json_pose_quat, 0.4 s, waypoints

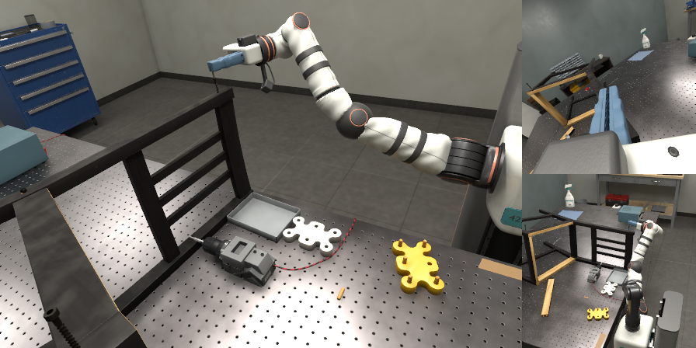R 250 -706 390, 90 -44 -4, -44 -89 -15, 3. Camera 876 -182 627, -68 -47 -56, -51 86 -10
{"arm": {"position": [0.250, -0.706, 0.390], "rotation": [0.104, 0.689, -0.216, 0.684], "gripper": 0.003}}

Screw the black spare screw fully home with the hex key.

{"arm": {"position": [0.253, -0.707, 0.387], "rotation": [0.147, 0.707, -0.279, 0.633], "gripper": 0.000}}
